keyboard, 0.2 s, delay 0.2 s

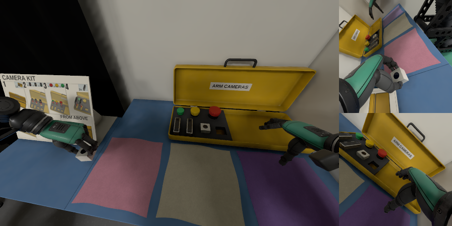R 331 340 204, -2 98 21, -2 -21 98, 96, tips 15 -12 123, 21 106 124, 4 106 125, -13 107 122, -28 104 102. L -323 373 205, 0 100 -1, -100 0 -5, 36, tips 15 -20 124, 24 -71 125, 7 -71 125, -10 -41 56, -22 -41 52. Base. Head 8 30. Camera 1208, -2 68 73, 100 3 0

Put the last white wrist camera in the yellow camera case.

L> d31 r10 s3 x15
